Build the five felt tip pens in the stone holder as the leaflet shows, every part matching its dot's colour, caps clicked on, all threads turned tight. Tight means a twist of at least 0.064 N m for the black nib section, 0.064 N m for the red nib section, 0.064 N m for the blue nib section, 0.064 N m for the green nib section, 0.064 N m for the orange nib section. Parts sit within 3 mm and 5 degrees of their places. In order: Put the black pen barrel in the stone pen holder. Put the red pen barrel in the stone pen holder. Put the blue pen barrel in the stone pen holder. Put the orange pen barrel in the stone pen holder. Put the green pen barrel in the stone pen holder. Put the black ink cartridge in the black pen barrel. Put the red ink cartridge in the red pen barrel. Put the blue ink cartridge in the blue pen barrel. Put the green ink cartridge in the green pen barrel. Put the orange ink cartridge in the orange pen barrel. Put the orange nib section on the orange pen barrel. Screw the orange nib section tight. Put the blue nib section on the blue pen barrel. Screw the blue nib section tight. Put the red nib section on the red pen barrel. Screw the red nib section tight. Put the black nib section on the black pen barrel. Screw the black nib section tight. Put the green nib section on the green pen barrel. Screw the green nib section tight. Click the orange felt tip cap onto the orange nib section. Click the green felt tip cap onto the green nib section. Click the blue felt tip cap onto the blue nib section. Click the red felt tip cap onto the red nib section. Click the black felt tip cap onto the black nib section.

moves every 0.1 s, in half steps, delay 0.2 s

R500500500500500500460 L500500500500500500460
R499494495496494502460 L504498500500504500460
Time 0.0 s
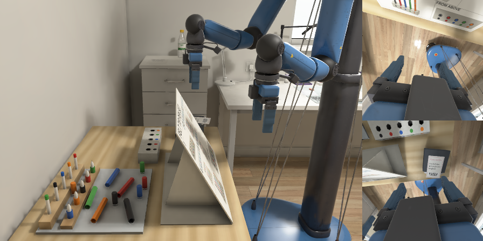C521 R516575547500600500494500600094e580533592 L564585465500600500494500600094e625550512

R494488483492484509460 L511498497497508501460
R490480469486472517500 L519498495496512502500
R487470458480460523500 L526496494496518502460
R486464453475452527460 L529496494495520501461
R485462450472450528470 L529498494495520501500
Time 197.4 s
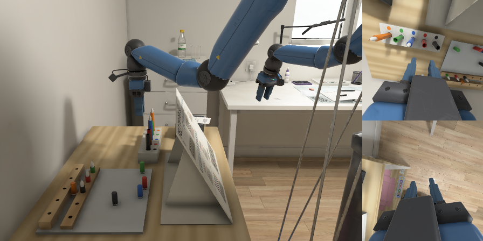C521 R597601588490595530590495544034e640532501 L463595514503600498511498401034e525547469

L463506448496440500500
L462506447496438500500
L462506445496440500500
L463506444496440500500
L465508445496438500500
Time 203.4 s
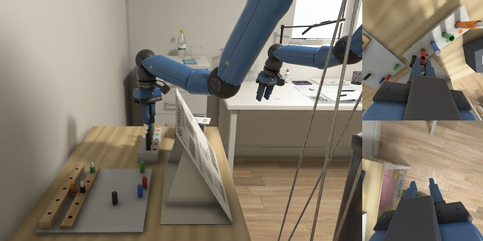C521 R597601588490595530590495544034e640532501 L473604517500600500576500565015e535552466

hold
hold
L501506498
L502512496
L501514498
L500512500
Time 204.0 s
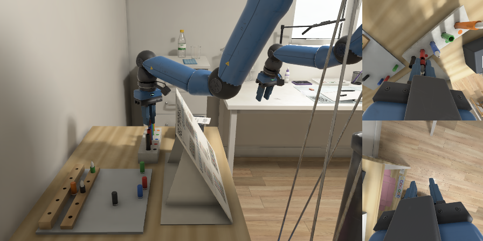C521 R597601588490595530590495544034e640532501 L473605517500600500576500565015e535552466

L500510500
L501510498
hold
hold
L500502500
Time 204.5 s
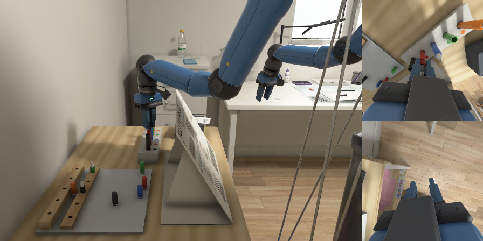C521 R597601588490595530590495544034e640532501 L473608516500600500576500565015e535552466

hold
hold
L500504500
L500506500
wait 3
L499500502
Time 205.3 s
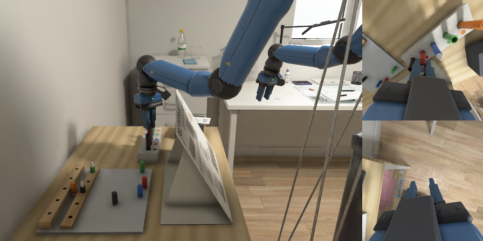C521 R597601588490595530590495544034e640532501 L473608516500600500576500565015e535552466

hold
hold
hold
L500500500
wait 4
L500504500500542500500
L503506499500586500500
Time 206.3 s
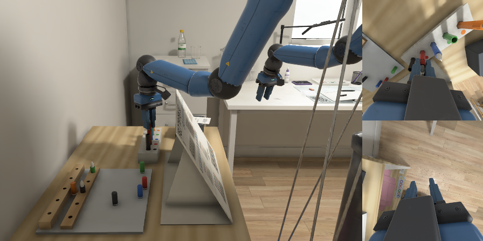C521 R597601588490595530590495544034e640532501 L473608517500600500576500565015e535552466

L503506499500600500500
L501506498500602500500
L501506498501602498500
L503506499501600498500
L502506501500602500500
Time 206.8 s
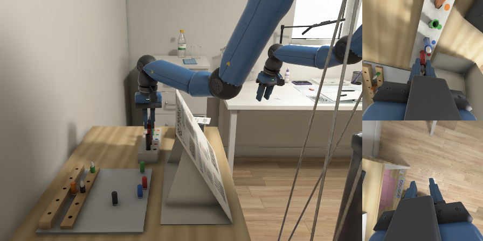C521 R597601588490595530590495544034e640532501 L473608516499600500600501491015e535552466

L502508501498602499500
L503508499499602497500
L503508499501602498500
L503508499501602498500
L503508499499602497500
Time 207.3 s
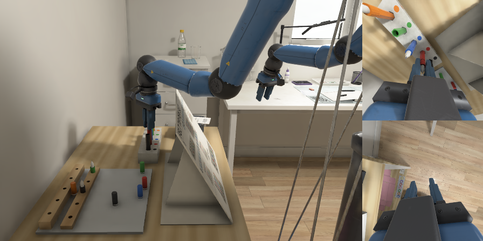C521 R597601588490595530590495544034e640532501 L473608517499600500558500418015e535552466

L503508499499602497500
L503508499499594497510
L504508497501558498508
L504508497501520498500
L504506497498504499500
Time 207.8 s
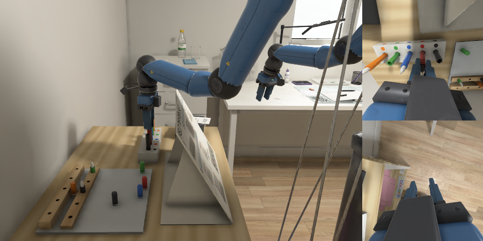C521 R597601588490595530590495544034e640532501 L473608517500600500467500405015e535552466

hold
hold
L500498500501492498500
L500496500500454500500
L500494500500412500500
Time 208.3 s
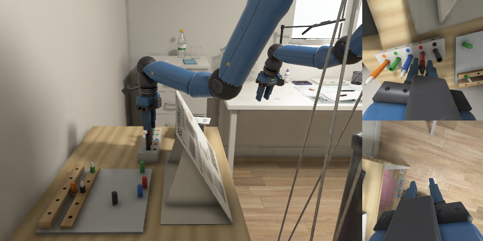C521 R597601588490595530590495544034e640532501 L473609517500600500460500409023e535553466

L500496500500394500500
L500498500500388500500
L500500500500390500500
L501500498500390500500
L501500498500390500500
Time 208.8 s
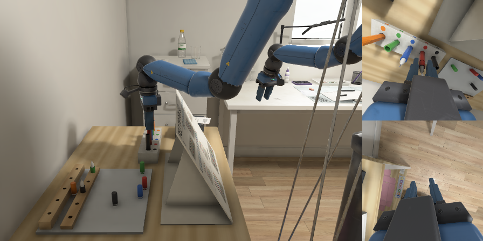C521 R597601588490595530590495544034e640532501 L473608517500600500544500410023e535552466

L500500500500390500500
L500498500500390500500
L500498500500390500500
L500500500500390500500
L500500500500396500484
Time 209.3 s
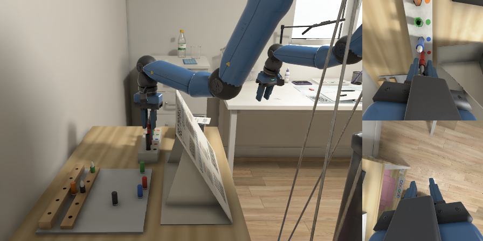C521 R597601588490595530590495544034e640532501 L473608516500600500599500484023e535553466

L502500501500426500500
L503500499500458500500
L501500498500482500500
hold
hold
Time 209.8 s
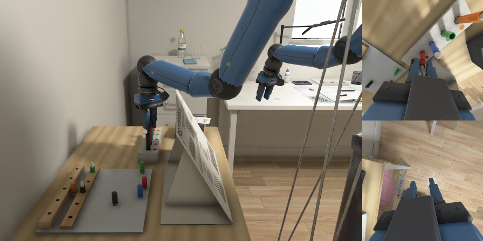C521 R597601588490595530590495544034e640532501 L473609517500600500580500560015e535553466

hold
hold
L500498500500550500500
L500498500500598500500
L500500500500612500500
L500500500500614500500
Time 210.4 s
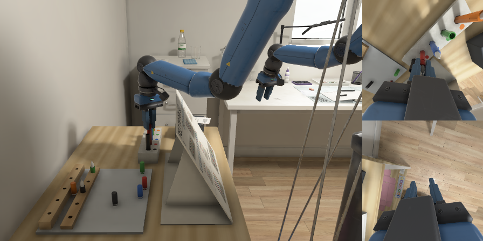C521 R597601588490595530590495544034e640532501 L473609517500600500593500537015e535553466

L500500500500614500500
L502500501500616500500
L502500501500616500500
L502500501501614498500
L503500499501614498500
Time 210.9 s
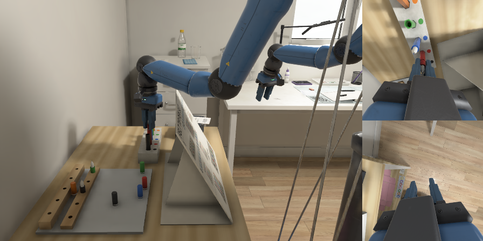C521 R597601588490595530590495544034e640532501 L473609516500600500576500435015e535552466

L503500499501614498500
L503500499501614498500
L503500499501606498510
L503500499501566498508
L503498499501524498500
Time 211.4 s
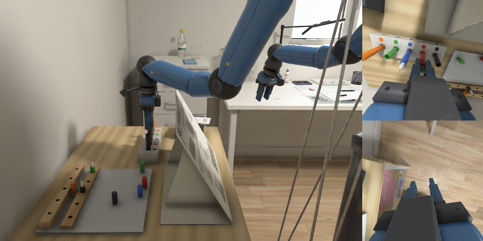C521 R597601588490595530590495544034e640532501 L473609517500600500488500401015e535552466

hold
hold
hold
L500500500500492500500
L500500500500452500500
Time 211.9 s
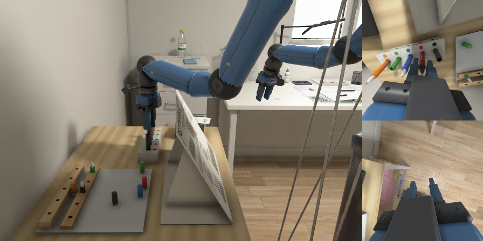C521 R597601588490595530590495543034e640532501 L473608517500600500459500409023e535553466

L500500500500410500500
L500500500500394500500
L500500500500390500500
L501498498500390500500
L501498498498390499500
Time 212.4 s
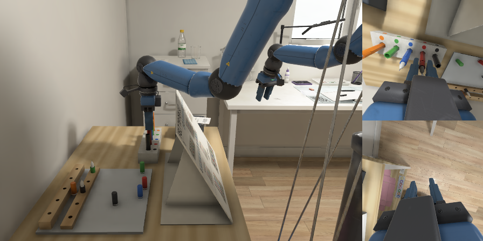C521 R597601588490595530590495544034e640532501 L473609517500600500524500403023e535553466

L500500500498390499500
L499500502500390500500
L500500500500390500500
L501498498500390500500
L501498498500390500500
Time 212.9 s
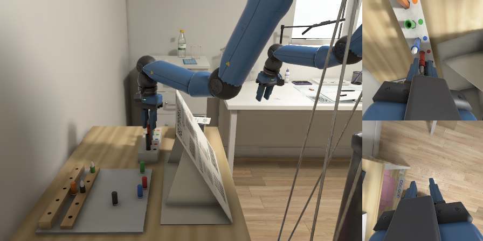C521 R597601588490595530590495544034e640532501 L473609517500600500596500474023e535552466

L500500500500396500484
L500500500500424500500
L500500500500458500500
L500500500500484500500
hold
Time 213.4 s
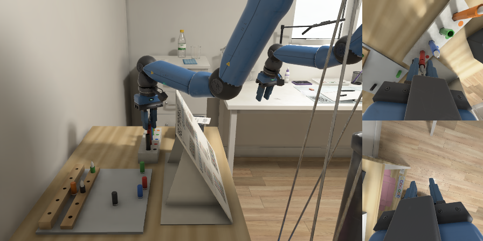C521 R597601588490595530590495544034e640532501 L473609517500600500582500557016e535553466

L500500500500500500500
hold
hold
hold
L500500500500548500500
L500500500500598500500
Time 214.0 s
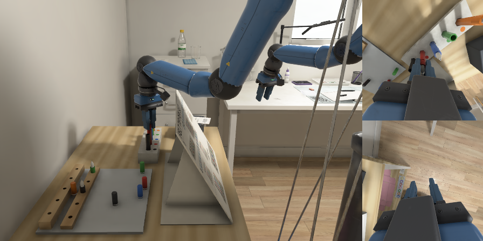C521 R597601588490595530590495544034e640532501 L473609517500600500580500560015e535553466

L500500500500614500500
L500500500500614500500
L500500500500616500500
L502500501500614500500
L502500501501614498500
